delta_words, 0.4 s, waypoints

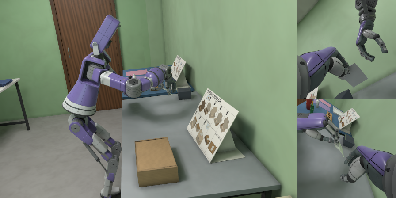R 104 601 1854, 0 100 0, 41 0 91, 39, tips 15 20 124, 21 73 126, 4 74 125, -12 74 122. L 51 593 1965, 88 47 12, -46 88 -6, 0, tips 15 -42 124, 20 -53 125, 5 -54 125, -12 -48 121. Base. Camera 779, -3 33 95, 100 9 0

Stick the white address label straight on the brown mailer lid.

R right 0 open 1t500501500i500500500m500500500r500500500 L right 0t502489496i500510496m500504498r500500500 B497488500
